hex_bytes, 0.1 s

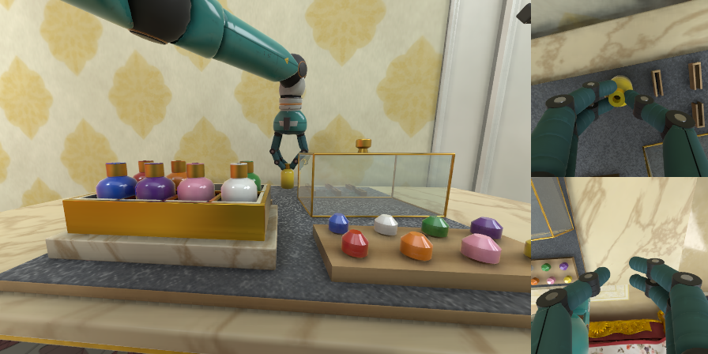R 408 -100 238, 1 100 -2, 100 -1 -9, 21, tips 0 -19 145, 12 19 146, -12 19 147. L 67 34 519, 2 97 25, 95 7 -32, 8, tips 0 13 145, 12 -11 146, -12 -13 146. Base. Head 5 8. Camera 918, 0 14 99, 100 0 0

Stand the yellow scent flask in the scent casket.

800800800800800800D4980080080080080080080080080080E7FD7CE7F08227FAFFF800800800800800800800800800800800800800800
